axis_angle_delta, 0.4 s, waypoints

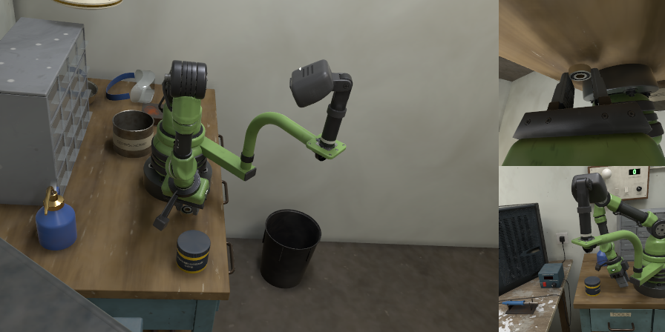R 77 117 44, -38 -17 -91, 43 -90 -1, 31. Camera 705 682 779, -68 -45 -58, -63 76 15

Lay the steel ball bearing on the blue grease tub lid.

position: 8.0 0.9 5.1; rotation: -0.11 0.00 -0.99 4.6; gripper: 0.0
